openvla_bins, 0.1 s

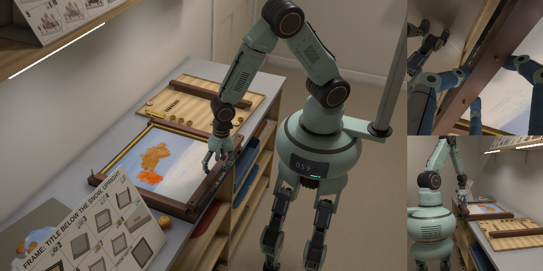R 57 114 1589, -3 81 59, -89 -28 35, 57, tips 0 -15 147, 40 24 146, -41 25 146. Base. Camera 1110, 1 -81 -59

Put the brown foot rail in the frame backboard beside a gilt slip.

128 129 129 128 128 128 76 128 128 128 128 128 128 128 128 128 128 128 128
